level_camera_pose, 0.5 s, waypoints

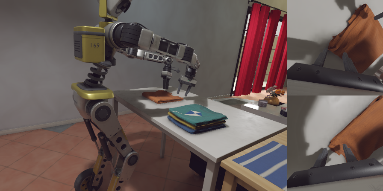R 290 318 1226, -24 97 9, -97 -24 -7, 49. L 192 319 1372, -2 97 -26, -47 -24 -85, 49. Base. Camera 1130, 2 28 96, 100 -6 0
R572580556476597509403476493049 L548580593498597474453476415049 B500500500

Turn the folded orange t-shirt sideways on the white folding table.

R571587556 L547586592
